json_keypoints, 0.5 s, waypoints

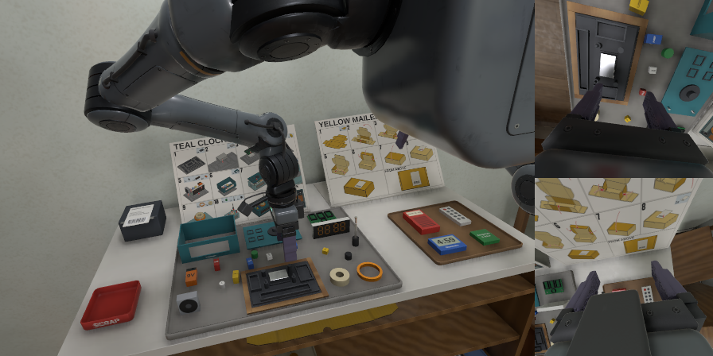R 537 -260 214, 42 0 -91, 0 -100 0, 94. L 328 208 86, 0 -1 -100, 100 -1 0, 72. Base. Camera -279 320 557, 90 -12 -42, -18 -98 -10
{"right": {"points": [486.7, -260.4, 322.8, 537.5, -203.2, 214.2, 537.5, -317.2, 214.0]}, "left": {"points": [327.6, 209.1, 205.5, 374.1, 208.1, 85.7, 281.8, 208.7, 85.4]}, "base": [0.0, 0.0, 0.000]}

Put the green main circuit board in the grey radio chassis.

{"right": {"points": [486.4, -260.3, 323.0, 537.1, -203.0, 214.4, 537.2, -317.0, 214.0]}, "left": {"points": [463.1, 93.6, 220.7, 509.5, 92.9, 100.8, 417.2, 93.6, 100.6]}, "base": [-0.2, 0.2, 0.000]}
